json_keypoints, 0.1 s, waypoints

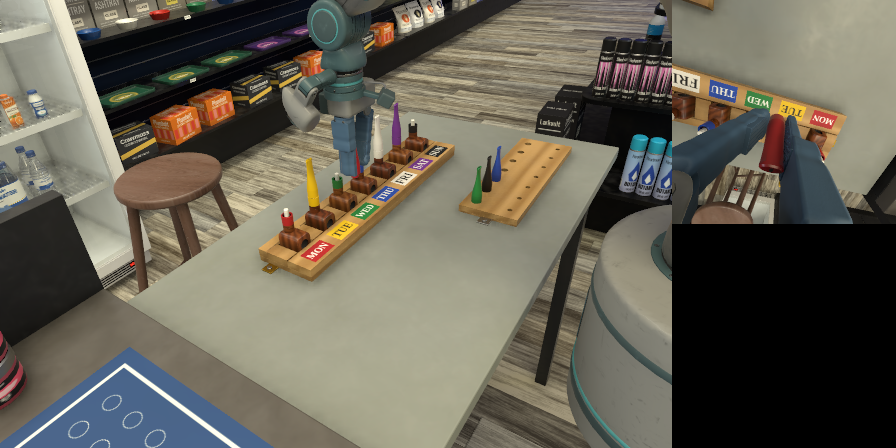R 569 167 153, -1 1 -100, -28 96 1, 19. Base. Camera -75 642 559, 69 -47 -55, -60 -80 -8
{"arm": {"points": [570.8, 166.8, 272.9, 575.0, 148.5, 152.7, 563.8, 186.3, 153.1]}, "base": [0.0, 0.0, 0.000]}

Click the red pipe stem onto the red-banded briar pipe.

{"arm": {"points": [576.5, 222.8, 266.4, 579.0, 214.8, 146.3, 573.3, 234.0, 146.6]}, "base": [0.6, -0.1, 0.000]}
